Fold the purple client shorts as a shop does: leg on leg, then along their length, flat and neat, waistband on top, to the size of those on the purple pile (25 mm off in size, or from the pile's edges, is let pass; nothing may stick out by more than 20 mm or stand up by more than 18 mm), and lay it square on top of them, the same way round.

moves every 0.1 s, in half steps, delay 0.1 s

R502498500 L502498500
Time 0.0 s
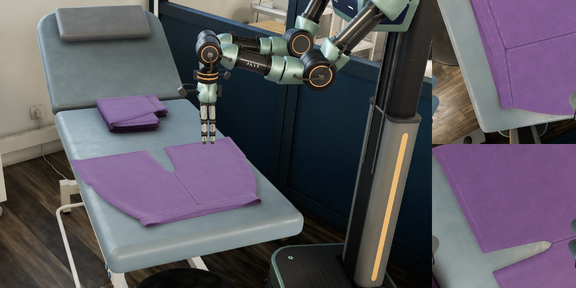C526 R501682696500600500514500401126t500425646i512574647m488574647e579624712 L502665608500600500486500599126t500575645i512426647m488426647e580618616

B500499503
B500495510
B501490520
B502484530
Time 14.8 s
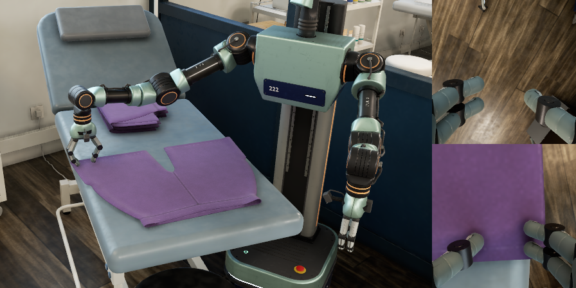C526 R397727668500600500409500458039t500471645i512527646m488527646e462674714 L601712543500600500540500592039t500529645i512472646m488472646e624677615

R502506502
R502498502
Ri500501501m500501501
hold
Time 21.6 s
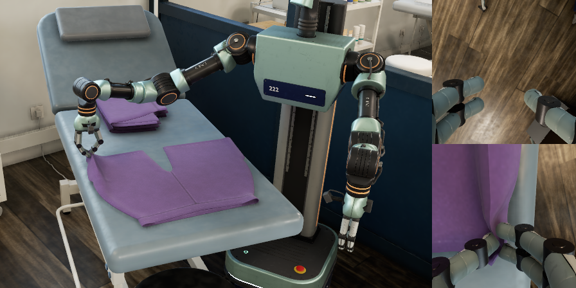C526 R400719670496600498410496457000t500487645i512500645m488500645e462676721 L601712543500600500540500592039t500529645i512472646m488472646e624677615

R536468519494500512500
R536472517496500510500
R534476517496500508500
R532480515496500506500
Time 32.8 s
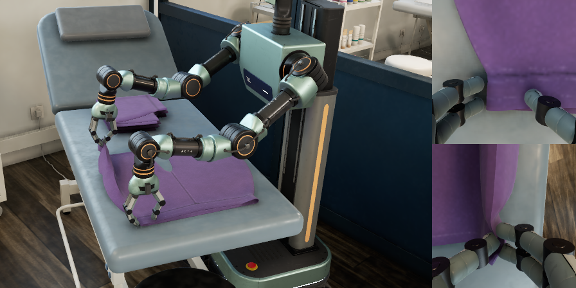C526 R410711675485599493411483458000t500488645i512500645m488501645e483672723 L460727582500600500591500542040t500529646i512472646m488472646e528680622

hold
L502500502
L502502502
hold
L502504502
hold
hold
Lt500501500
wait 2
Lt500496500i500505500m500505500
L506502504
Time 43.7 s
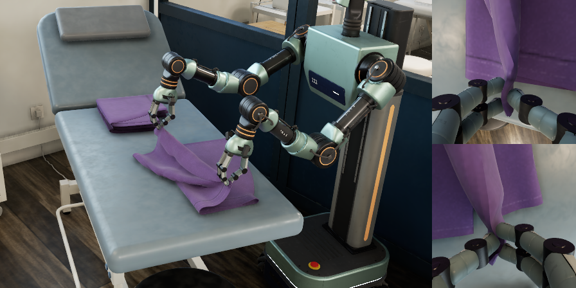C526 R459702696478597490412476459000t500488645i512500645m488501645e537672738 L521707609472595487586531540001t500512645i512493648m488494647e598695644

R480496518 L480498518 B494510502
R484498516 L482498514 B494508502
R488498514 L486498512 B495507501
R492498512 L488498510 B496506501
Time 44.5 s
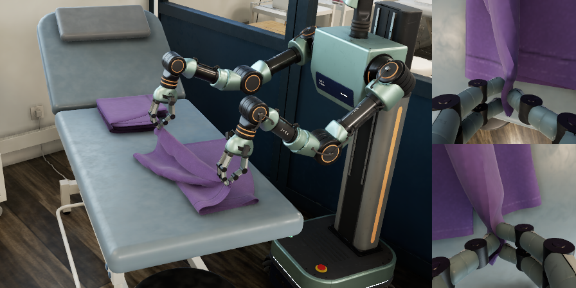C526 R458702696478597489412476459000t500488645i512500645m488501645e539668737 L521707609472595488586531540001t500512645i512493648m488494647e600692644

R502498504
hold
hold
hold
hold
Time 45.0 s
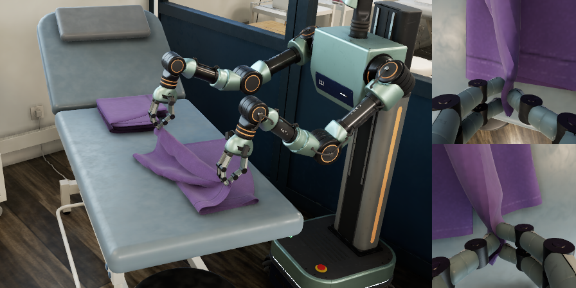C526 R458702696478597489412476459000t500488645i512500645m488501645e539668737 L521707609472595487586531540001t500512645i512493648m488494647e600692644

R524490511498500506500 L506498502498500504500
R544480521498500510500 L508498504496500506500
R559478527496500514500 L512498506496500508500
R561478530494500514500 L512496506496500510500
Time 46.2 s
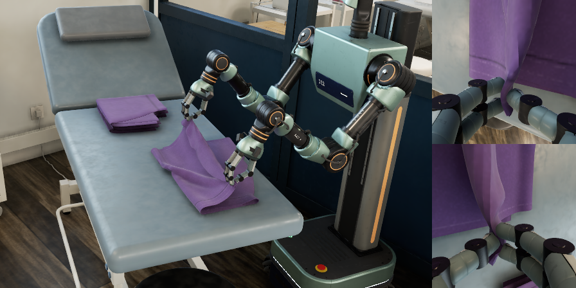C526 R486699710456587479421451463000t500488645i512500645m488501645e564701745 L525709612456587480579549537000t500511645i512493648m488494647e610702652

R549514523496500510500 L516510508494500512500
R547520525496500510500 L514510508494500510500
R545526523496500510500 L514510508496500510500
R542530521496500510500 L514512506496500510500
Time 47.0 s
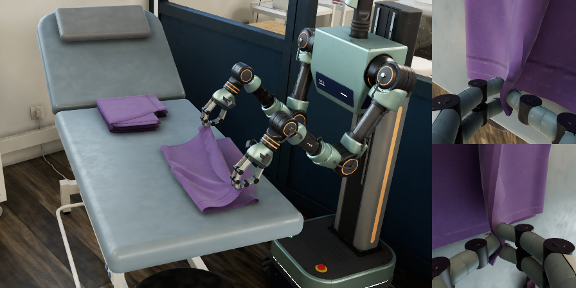C526 R503709719444579474428439467000t500488645i512500645m488501645e590714753 L530714614444579474572561533000t500511644i512493648m488494647e622710660

R526530513496500508500 L512514504496500508500
R524532511496500508500 L512514504496500508500
R516524508498500506500 L510510504498500508500
L506504502498500504500
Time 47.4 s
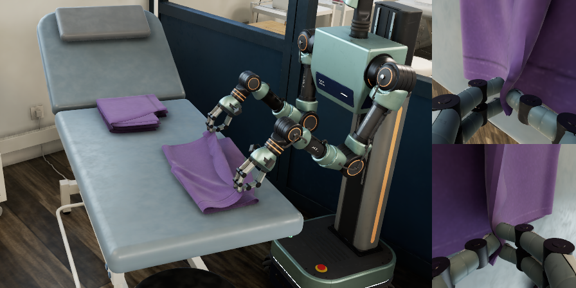C526 R508715721440575472432434468000t500488645i512500645m488501645e603716758 L532717615440575472568566531000t500511644i512493648m488494647e628713663

R504500502
hold
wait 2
R502498500
R502500498 L500498500
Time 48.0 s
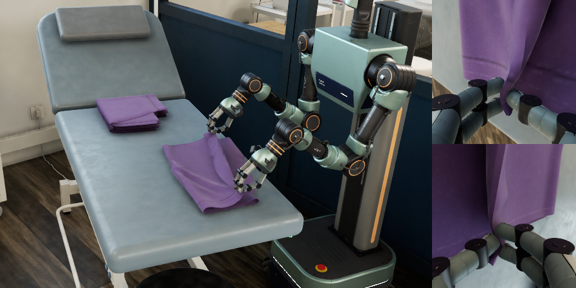C526 R508716721440575472433433468000t500488645i512500645m488501645e606717759 L533718615439574472567567531000t500511644i512493648m488494647e629713664

L500500498
hold
hold
hold
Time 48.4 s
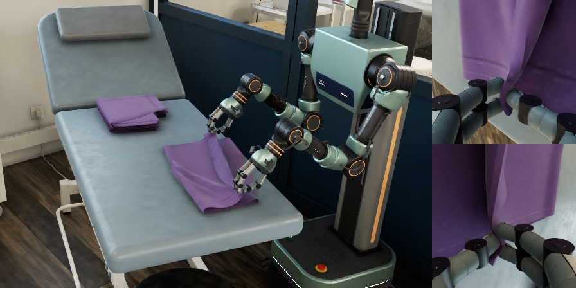C526 R508716721440575472432433468000t500488645i512500645m488501645e606717758 L532718615439574472567567531000t500511644i512493648m488494647e629713664

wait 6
R504502504 L506500502
R508506506 L508504504
R510508508 L510506506
R510508508 L510504506500498500500
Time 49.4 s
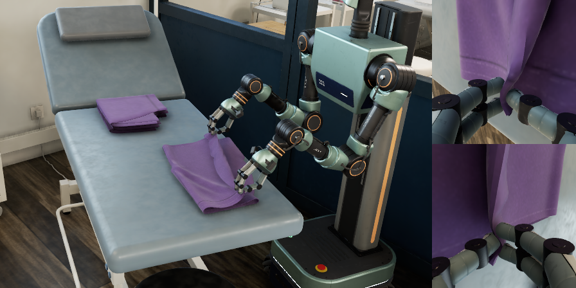C526 R509717721440575472432433468000t500488645i512500645m488501645e607717759 L533719616439574472567567531000t500511644i512493648m488494647e630714664

R510510508 L510504506
R510508508 L510504504
R508504506 L508504502
hold
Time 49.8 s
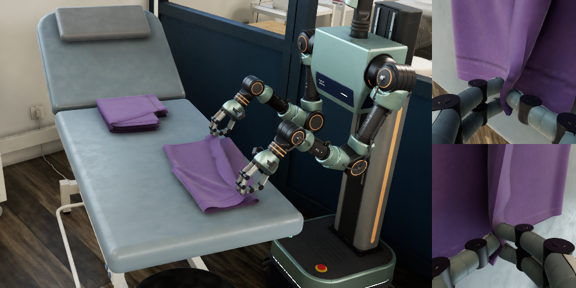C526 R511719723440575472432433468000t500488645i512500645m488501645e610717761 L535720617440574471567567532000t500511644i512493648m488494647e632714666

hold
hold
R502498500498500502500 Lt500470482
Rt500522487i500488492m500489492 Lt500478488i500519489m500518490
R502498502t500501497i500510500m500510500 Lt500500498i500497497m500496497
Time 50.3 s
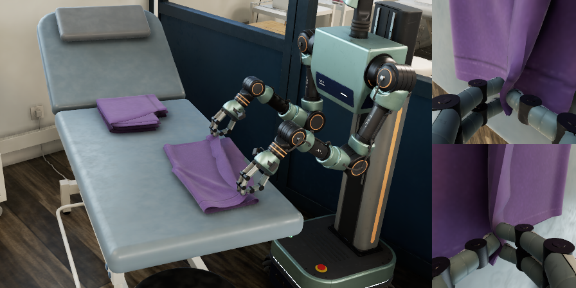C526 R511719723439574471433433469000t500488645i512500645m488501645e611717762 L535720617440574471567567532000t500511644i512493648m488494647e632714667

Rt500482501i500527502m500524502 Lt500519501i500478499m500477499
Rt500477501i500527502m500531502 Lt500524501i500475499m500475499
Rt500479502i500526501m500525502 Lt500523501i500476500m500476500
Rt500490500i500514500m500514500 Lt500511501i500489500m500489500
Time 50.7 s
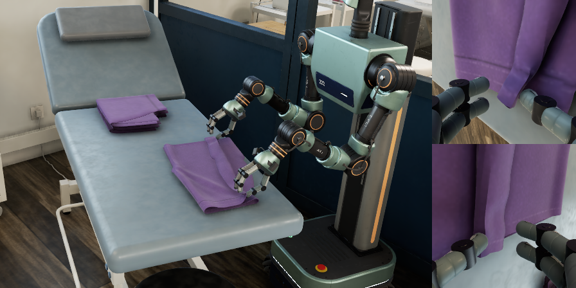C526 R511719723439574471433433469036t500471645i512524647m488525646e611717763 L535720616440574471567567532038t500528645i512474647m488474646e632714666

Rt500497500i500506500m500505500 Lt500503500
Rm500501500
Lt500499500
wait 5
R506498504 L506496502
R512496508 L514496502502502500500
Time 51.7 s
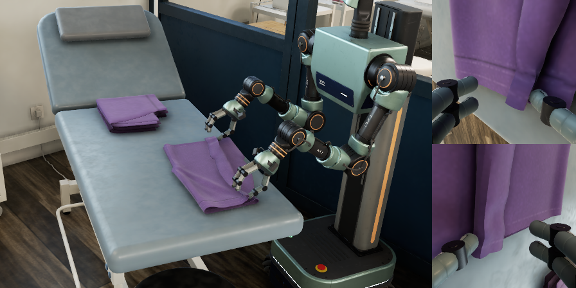C526 R511719723439574471433433469051t500466645i512533647m488533646e611717763 L535720617440574471567567532051t500534645i512466647m488467646e632714666

R514494514 L520494502
R514492518 L524490499
R510490520 L524488497
R505486524 L528486493
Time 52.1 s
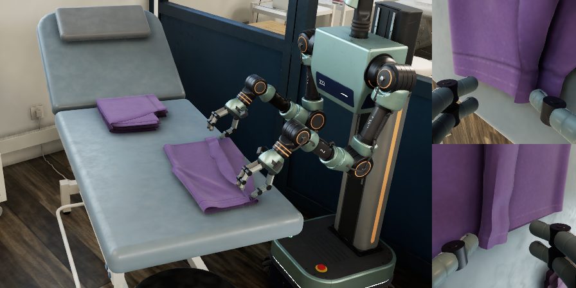C526 R513718726439574471433433469051t500466645i512533647m488533646e612717766 L539719617439575472567567532051t500534645i512466647m488467646e635715665

R501484528502500498500 L530486489
R499482532 L532482483
R495482534502500496500 L531480479
R491480536 L531480475
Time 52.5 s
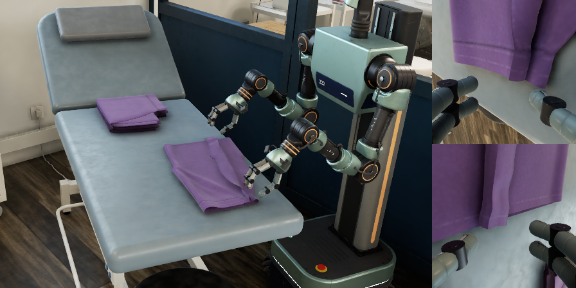C526 R513716732440575472432434468050t500466645i512533647m488533646e606717778 L545716614439575472568567532051t500534645i512466647m488467646e639716660

R487480540 L531478469
R487480540500500498500 L529476465
R491486530 L521482474
L510492488
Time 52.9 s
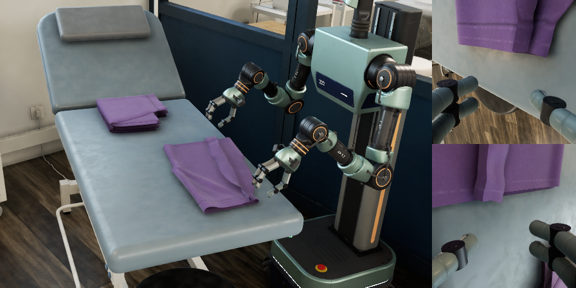C526 R511712739441576473431435468050t500466645i512533647m488533646e593711801 L551712607439575472568567532051t500534645i512466647m488467646e646715646

hold
hold
hold
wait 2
Re510492494 Le506490508
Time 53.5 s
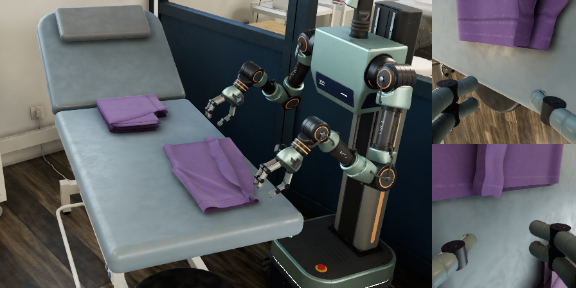C526 R510712740441576472431435468050t500466645i512533647m488533646e591709806 L551712607439575473568567532051t500534645i512466647m488467646e648714642

Re516486494 L502500500e510484512
Re522482493 Le512478512
Re522480493 Le514478512
R500500500e526476493 Le512472512
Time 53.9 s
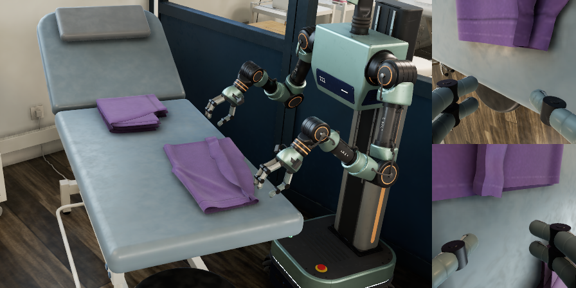C526 R510712740441576472431435468050t500466645i512533647m488533646e593706805 L551712607439575472568567532051t500534645i512466647m488467646e650712644

Re528472491 Le516472514
Re530468491 Le516466516
Re530464491 Le516462516
Re530462489 Le516460516
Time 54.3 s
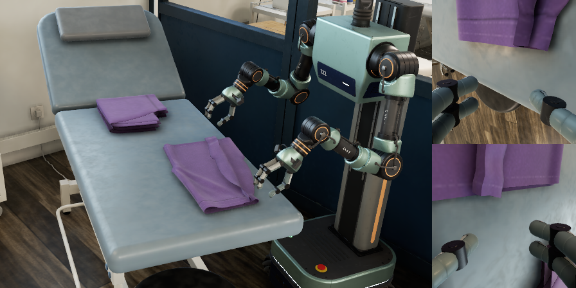C526 R510712740441576472431435468050t500466645i512533647m488533646e599701804 L551712607439575472568567532051t500534645i512466647m488467646e652706646

Re530462489 Le516460516
Re526462489 Le514460516
Re526460489 Le512458516
Re524460489 Le510458514
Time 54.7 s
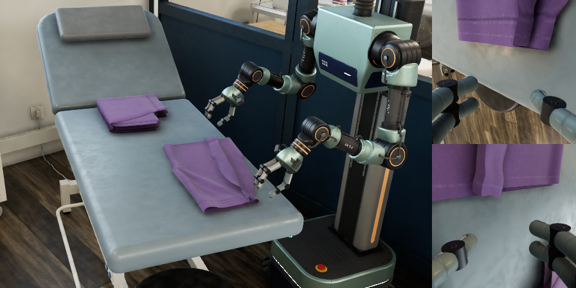C526 R510712740441576472431435468050t500466645i512533647m488533646e604693802 L551712607439575472568567532051t500534645i512466647m488467646e656697649

Re522460489 Le510458514
Re520460488 Le510458514
Re518458488 Le508458512
R502498502e516458488 Le506458512
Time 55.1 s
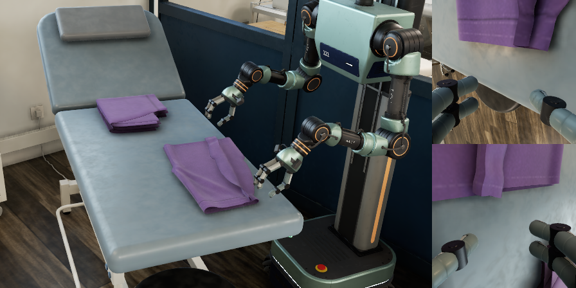C526 R510712740441576472431435468050t500466645i512533647m488533646e609685799 L551712607439575472568567532051t500534645i512466647m488467646e658689652

Re516458488 L502498500e506456512
Re512462490 Le504462510
Re508470490 Le502468508
R502498500e506476492 Le502474506
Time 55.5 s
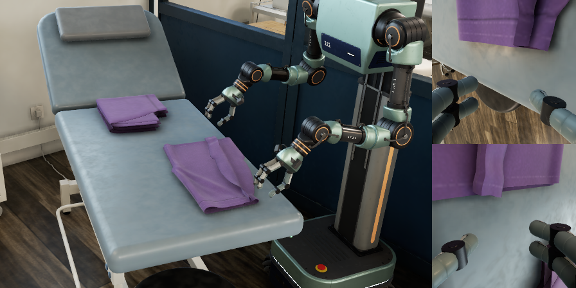C526 R510712740441576472431435468050t500466645i512533647m488533646e612676797 L551712607439575472568567532051t500534645i512466647m488467646e659680654

R502496500e504480494 Le500478506
Re502484496 L502496500
hold
hold
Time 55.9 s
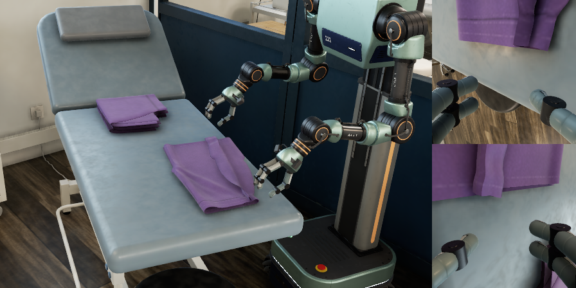C526 R510712740441576472431435468050t500466645i512533647m488533646e613672796 L551712607439575472568567532051t500534645i512466647m488467646e659675655

hold
hold
R496492488506500490500t500496500i500505500m500505500 L490494510502498490500t500505500i500496500m500496500
R495490474510500480500t500487500i500513500m500513500 L478492517506498482500t500513500i500487500m500487500
R491490464511500476500t500486500i500514500m500514500 L467490525511500476500t500514500i500486500m500486500
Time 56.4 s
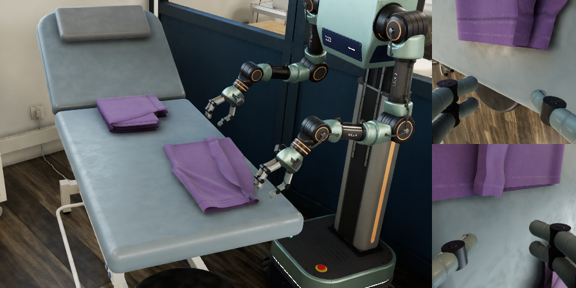C526 R510712740443578474430437467052t500465645i512534647m488534647e612672794 L551712607441576473569565532052t500535645i512466647m488466646e657675655

R493492462511500476500 L469492527513500474500
R497490462511500476500i500505500m500505500 L473492531513500474500
R501492462513500474500 L477492533513500474500
R501494460513500474500 L475492537513500472500
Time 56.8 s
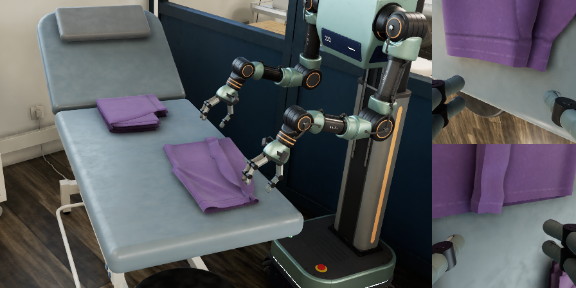C526 R509710732457588480420452463078t500452645i512547647m488547647e604676779 L545711613455587479579549537078t500548645i512453647m488453646e642675658

R499494456513500472500 L473494541513500472500
R499498452513500472500 L473498547513500470500
R501500452513500472500 L473500549515500470500
R503504456513500474500 L475502545515500472500
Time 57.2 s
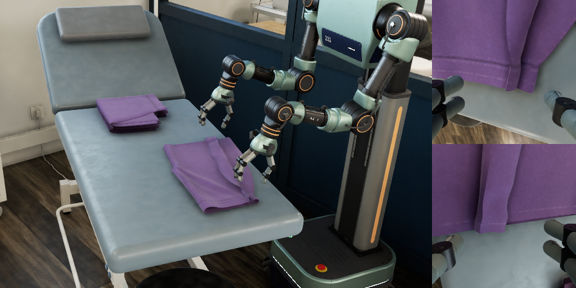C526 R509710723475596488413472459079t500451645i512547647m488547647e594675762 L540710621474596487587529540079t500549645i512452647m488453646e626670661

R505504460513500474500 L477504541513500474500
R507508466511500474500 L481508538511500474500
R507510472511500476500 L483510536511500474500
R507514476511500478500 L487514532513500476500
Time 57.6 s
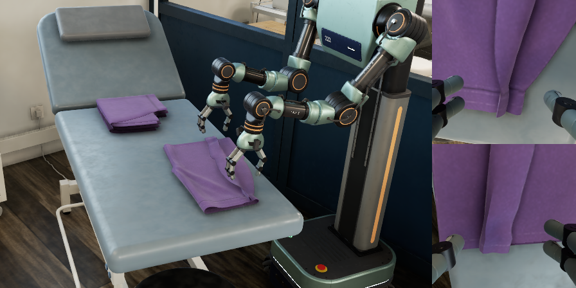C526 R510712715493600497410492458079t500451645i512547647m488547647e585670750 L535712630493600496590509542079t500549645i512452647m488452646e613664662

R507516478511500478500 L489516530511500478500
R506518484508500482500 L493518522508500484500
R504520488506500486500 L494520518506500488500
R504522494 L498520512504500492500
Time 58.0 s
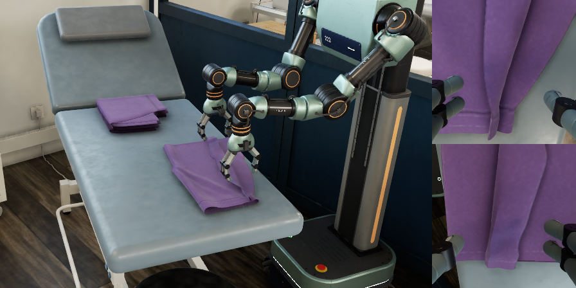C526 R511715711508600504410509458079t500451645i512547647m488547647e577666745 L533716636508600503590491542079t500549645i512452647m488452646e604657659

R502520498500500496500 L502518508
R504520500500500498500 L504518506
R504518500 L504518504502500500500
R504518500 L504518502
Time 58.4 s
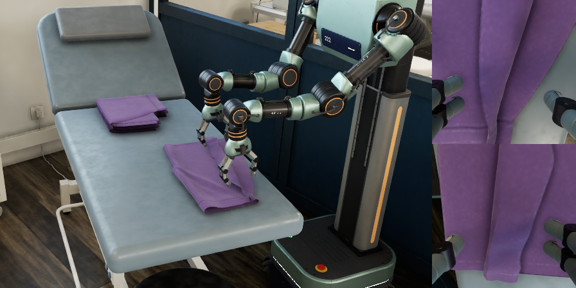C526 R512720710512599506410514458079t500451645i512547647m488547647e575665744 L532720638512599505590487542079t500549645i512452647m488452646e602655658

R504516502500500500500 L502514500
R502508502 L502508502
hold
hold
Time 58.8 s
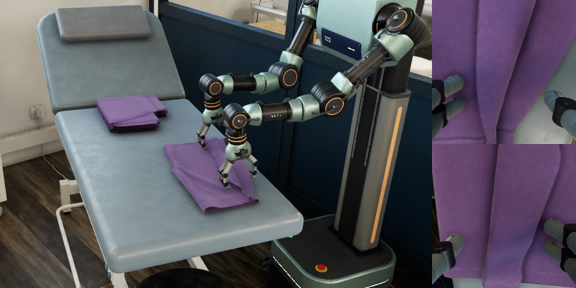C526 R512723710513599506410514458079t500451645i512547647m488547647e575665745 L533723638512599506590486542079t500549645i512452647m488452646e601655658

hold
R510500504 L510498502
R520502508 L516498506500500498500
R528502513 L520500508
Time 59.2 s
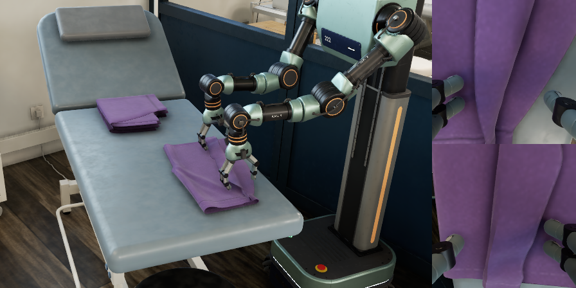C526 R513724710513599506410514458079t500451645i512547647m488547647e576665745 L533724638512599506590486542079t500549645i512452647m488452646e602655658

R528498513 L520498508
R528498513 L522498509
R528498513 L522498509
R522498509 L516498506
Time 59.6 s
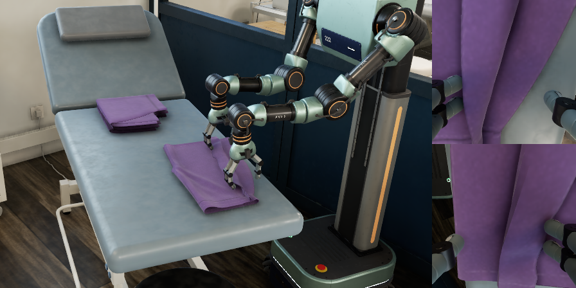C526 R518724713512599506410514458079t500451645i512547647m488547647e581668746 L537724640513599506590486542079t500549645i512452647m488452646e605658660

L510498504
R504498502 L504498502
hold
hold
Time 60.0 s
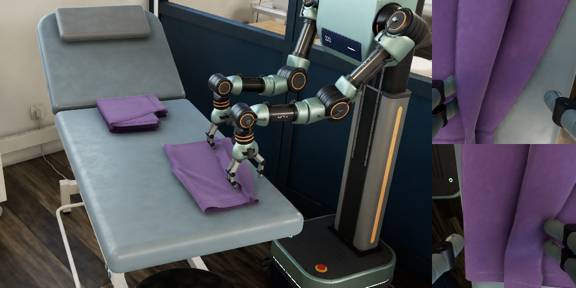C526 R520724714512599506410514458079t500451645i512548647m488547647e584669747 L539724641513599506590486542079t500549645i512452647m488452646e607660662

hold
R508498508498502498500 L508498500504500504500
R514498514496502496500 L514498498506500506500
R518498518494500496500 L518498496508500504500
R518498516494500498500 L518496496508500504500
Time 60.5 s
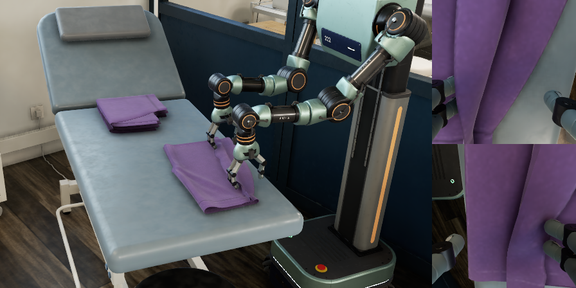C526 R521724715514599505410515458079t500451645i512548647m488548647e585670749 L540724641511599508590487542079t500549645i512452647m488452646e609661662

R520498518494500498500 L518498496506500502500
R522498517 L518498496506500502500
R526498519496500498500 L520498498506500502500
R528498517 L522498501504500502500
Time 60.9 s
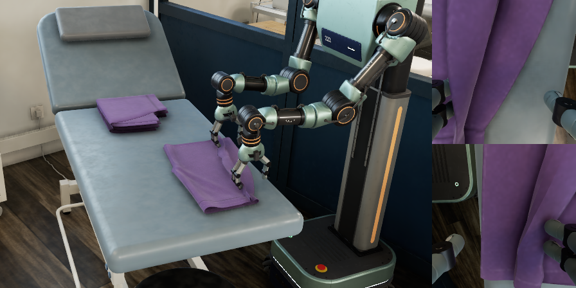C526 R525724719515599501411514458080t500451645i512548647m488548647e588672753 L543724640509599513590486541079t500549645i512452647m488452646e612663660

R528496519 L522496501502500502500
R526496517498500500500 L520496498502500502500
R526496517 L520496498504500502500
R528496517 L520496498
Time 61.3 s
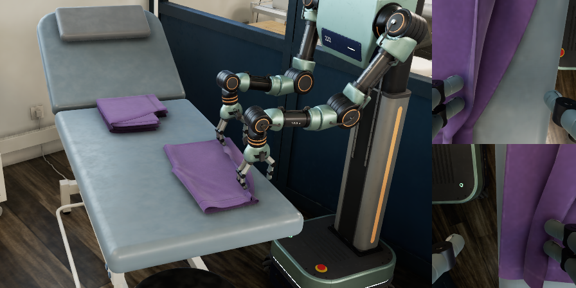C526 R530723722516599499411514458080t500451645i512548647m488548647e593673756 L547723640507599515590487541079t500549645i512452647m488452646e617666661

R526494515500500498500 L520494500
R526492515 L520492500
R522490515 L520492502
R522490515 L518490500
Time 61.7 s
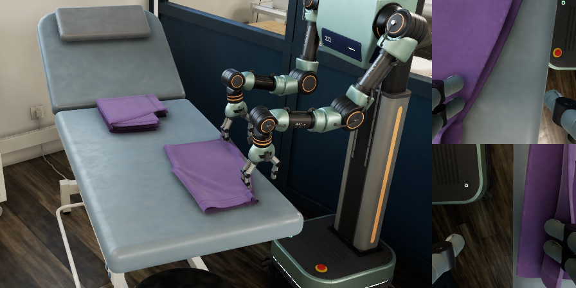C526 R535723725516599498411514458080t500451645i512548647m488548647e598674759 L551723640507598516590487540080t500549645i512452647m488452646e620668661

R522488513 L518488500
R520488510 L516488500
R512490506 L510492500
L506496500
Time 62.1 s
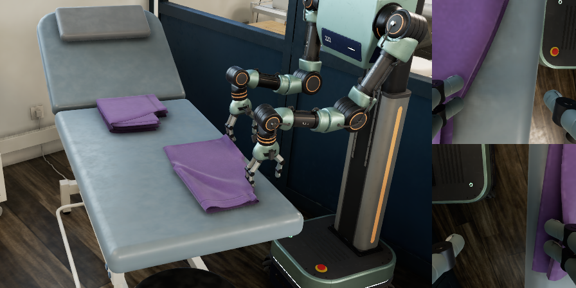C526 R539721727516599498411514457080t500451645i512548647m488548647e602675760 L554721640507598516591487540080t500549645i512452647m488452646e623669662

R502498500
hold
hold
hold
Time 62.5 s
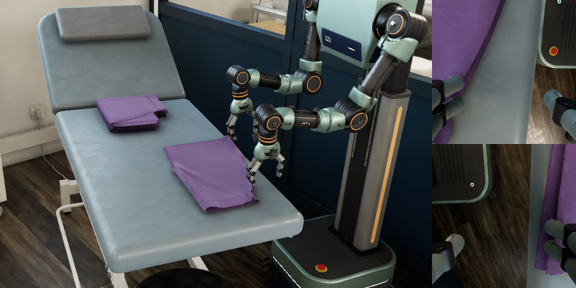C526 R540720728517599499411514458080t500451645i512548647m488548647e602675760 L554720640507598516590487540080t500549645i512452647m488452646e623669662

R500496502498500502500 L496488496
R498494504498500504500 L492480490500500498500
R496492506500500504500 L488476482498500498500
R496494504 L488480480496500498500
R494494504502500504500 L487486476494500498500
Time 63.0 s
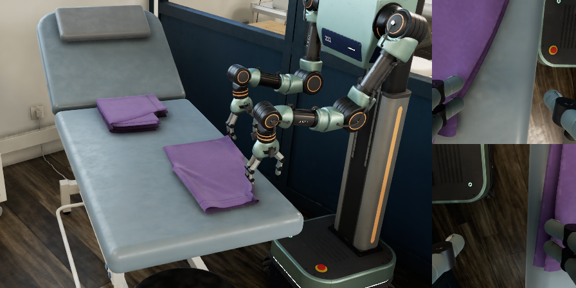C526 R539719728515599498410513457080t500451645i512548647m488548647e602675761 L553717638508598516590486541080t500549645i512452647m488452646e621668660

R494494506 L485492474494500498500
R494494508502500504500 L485494470494500498500
R494494508 L485496466494500498500
R494496508502500504500 L485496466494500498500
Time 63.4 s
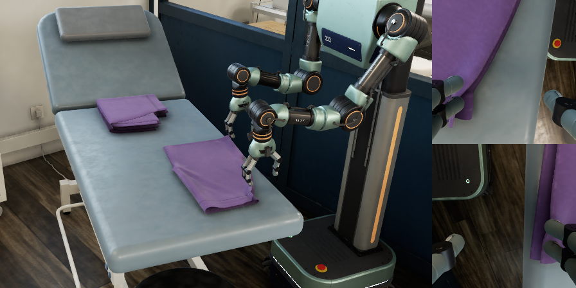C526 R538719729513599499410511458080t500451645i512548647m488548647e602675762 L550716632510599512590486541080t500549645i512452647m488452646e617666656

R494498508502500504500 L489500468494500498500
R496500510502500504500 L491504472494500498500
R496502512502500504500 L493510476496500498500
R496502510502500504500 L494512482496500498500
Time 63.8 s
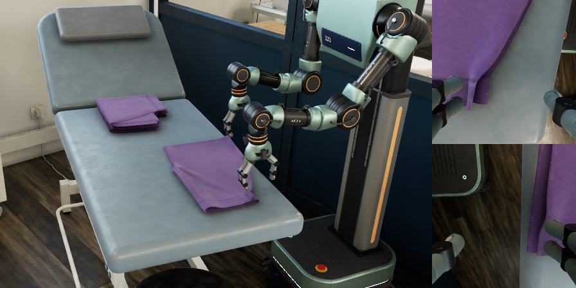C526 R536718731510599500410510458080t500451645i512548647m488548647e602675763 L547716625512599508590486542080t500549645i512452647m488452646e613663652

R496502510 L498516486
R498502508502500502500 L502516492
R500504508502500504500 L506516496
R500506506502500504500 L508516502
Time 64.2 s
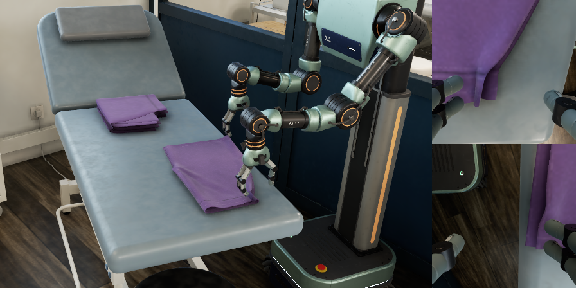C526 R535719733508600501410508458080t500451645i512548647m488548647e602675764 L546719622513599507590485542080t500549645i512452647m488452646e612662650

R502508506 L510514502
R502508504 L512510504
R502508502500500502500 L512504504
R502506500 L514498506
